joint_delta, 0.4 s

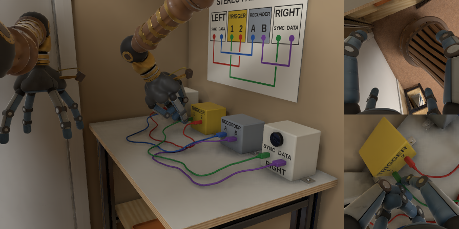R joints 0 73 -118 80 41 -75 -60, 710 99 845, 54 -18 -82, -78 26 -57, 0, tips 0 19 149, 11 0 179, 0 -25 109, -10 0 178. L joints 89 -45 -45 137 -29 -109 36, 313 248 861, -7 -15 -99, 11 -98 14, 195, tips 0 110 179, 110 0 179, 0 -110 179, -110 0 179. Torso joints 463. Base. Camera 1 -575 1127, 68 69 -26, 71 -70 0

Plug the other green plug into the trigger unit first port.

R501502499493499506491500t500504494i487499492m500499504r513500492 L500500499499500500500500 B500500500
